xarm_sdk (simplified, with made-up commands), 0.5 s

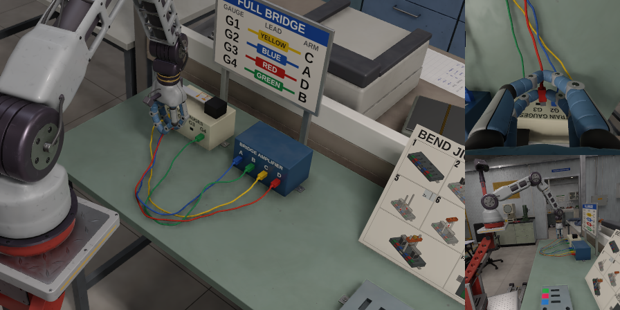R 715 52 101, 0 1 -100, 17 99 1, 0, tips 18 -3 146, 18 5 148, -18 11 146, -18 -13 146. Base. Camera -463 -612 1141, 71 28 -64, 42 -91 6
arm.set_servo_cartesian([715.4, 52.1, 101.0, 179.6, -0.3, 170.4])
arm.set_gripper_position(0)
arm.move_thumb(18.2, -3.2, 146.0)
arm.move_index(18.4, 5.4, 147.8)
arm.move_middle(-18.4, 11.2, 145.7)
arm.move_ring(-18.4, -12.8, 145.5)
base.move(0.0, 0.0, 0.0)

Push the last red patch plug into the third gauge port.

arm.set_servo_cartesian([741.3, 41.6, 51.1, 179.8, 0.0, 161.0])
arm.move_thumb(18.9, 25.8, 126.1)
arm.move_index(18.4, -38.7, 113.2)
arm.move_middle(-18.4, -29.5, 117.1)
arm.move_ring(-18.4, 27.9, 117.8)
base.move(0.1, 0.0, 0.0)
